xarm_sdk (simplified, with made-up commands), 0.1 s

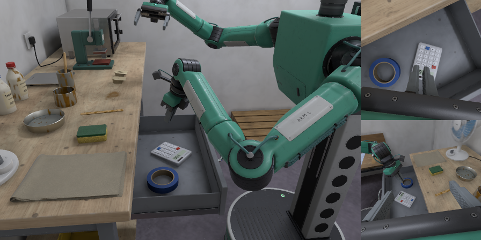R 638 -302 470, 23 88 -43, 97 -19 13, 110. L 582 13 193, 28 -21 -94, -59 -81 0, 8. Camera 619 858 658, -8 -87 -49, -100 9 1
right.set_servo_cartesian([638.3, -302.1, 470.2, 162.6, -63.5, 94.7])
right.set_gripper_position(850)
left.set_servo_cartesian([581.8, 12.7, 193.5, 179.7, -20.5, -36.2])
left.set_gripper_position(61)

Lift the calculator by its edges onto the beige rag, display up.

right.set_servo_cartesian([638.3, -302.0, 470.2, 162.5, -63.5, 94.8])
left.set_servo_cartesian([581.9, 12.7, 193.6, 179.7, -20.5, -36.2])
left.set_gripper_position(371)
